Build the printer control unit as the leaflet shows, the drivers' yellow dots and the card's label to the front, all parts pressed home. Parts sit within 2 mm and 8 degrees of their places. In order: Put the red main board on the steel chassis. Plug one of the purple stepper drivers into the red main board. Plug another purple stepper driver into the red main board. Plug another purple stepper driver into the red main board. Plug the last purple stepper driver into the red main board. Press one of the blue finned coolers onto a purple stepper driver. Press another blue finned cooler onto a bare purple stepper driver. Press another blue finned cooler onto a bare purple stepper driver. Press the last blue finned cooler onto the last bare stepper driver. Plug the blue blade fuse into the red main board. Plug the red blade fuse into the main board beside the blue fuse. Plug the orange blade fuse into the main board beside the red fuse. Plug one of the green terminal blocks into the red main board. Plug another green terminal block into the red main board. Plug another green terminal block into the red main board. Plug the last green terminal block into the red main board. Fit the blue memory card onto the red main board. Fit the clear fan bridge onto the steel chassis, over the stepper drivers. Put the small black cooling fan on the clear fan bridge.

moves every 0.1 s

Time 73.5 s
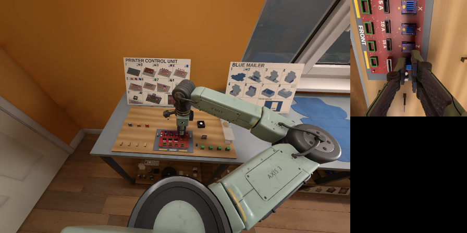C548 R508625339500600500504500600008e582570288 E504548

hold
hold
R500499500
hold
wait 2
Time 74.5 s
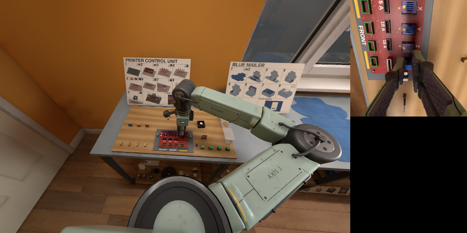C548 R508625339500600500504500600015e582570288 E504548

hold
R500499500
R501493499
R504487497500501500500
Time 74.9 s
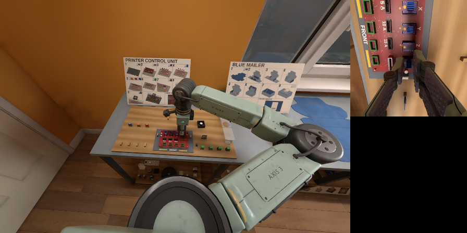C548 R508623339500600500504500600015e582570288 E504548

R514487491500503500500
R524489483500504500503e513500469
R531495478500505500503e516507459
R534503476500506500500e514509455
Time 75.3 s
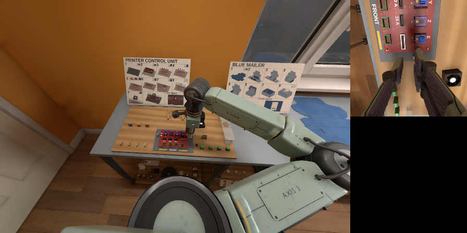C548 R519620331500600501511499599018e587570275 E504548

R529509480500505500500
R525513483499504500500
R515513489499503500500
R507511495
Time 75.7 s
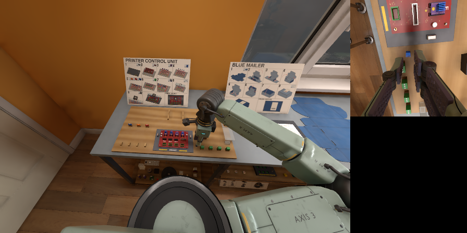C548 R529625325499600500516500599018e591574260 E504548

R502506498
hold
R500500500
hold
R500501500
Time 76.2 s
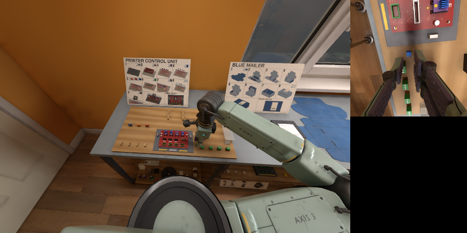C548 R529626325500600500516500599018e591575259 E504548

R500505500
R501509501
R501511501
R500511500
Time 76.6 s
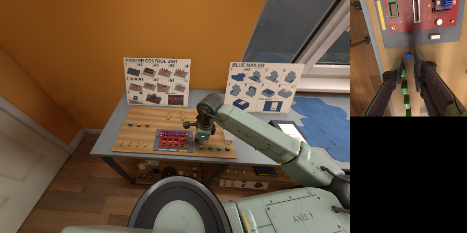C548 R529630325500600500516500599018e591576259 E504548

R500511500
R500510500500500500482
hold
R500501500
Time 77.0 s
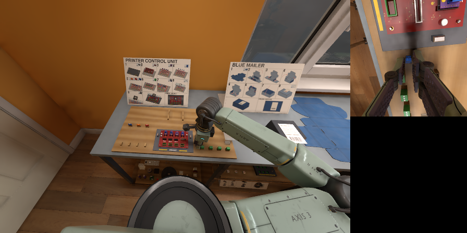C548 R529634325500600500516500599013e591578259 E504548

hold
hold
hold
R500499500
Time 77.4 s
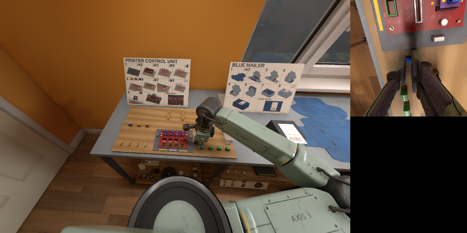C548 R529634325500600500516500599008e591578259 E504548

R499491501500502500500
R496483502500506500500
R488479505500517500500
R481479509500528500500
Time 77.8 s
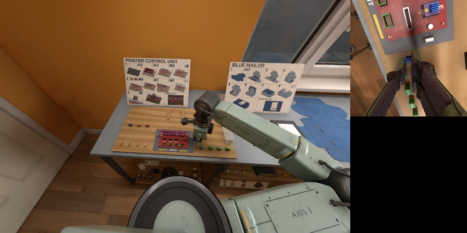C548 R527627326500600500529500596008e591574262 E504548

R478482512500535500500
R477487512500537500500
R476490512500538500500
R475493512500538500500
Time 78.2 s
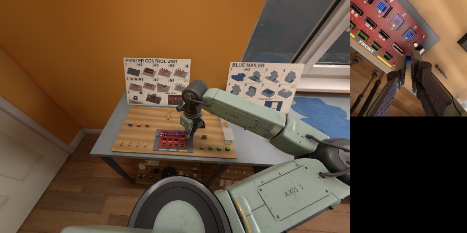C548 R516621331501600500575500566008e587566275 E504548

R476496511500538501500
R477499512501537501500
R478503511501535500500
R480508510500532500500e489496522
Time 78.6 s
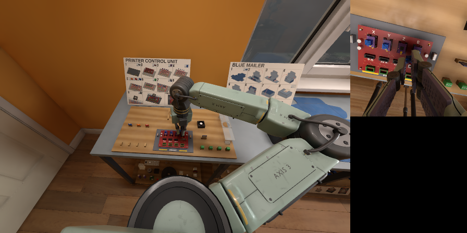C548 R505621337501600500599499510008e581559287 E504548

R487511507500521500500
R493512503500511500500
R497507501
R499502500
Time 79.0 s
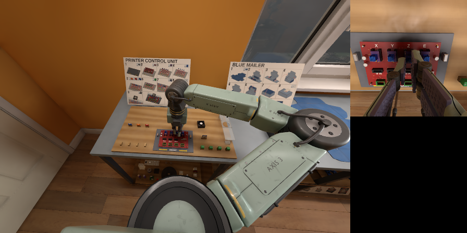C548 R502625338501600500600499495008e579560292 E504548

hold
hold
R500504500
R500508500500501500500
R500509500
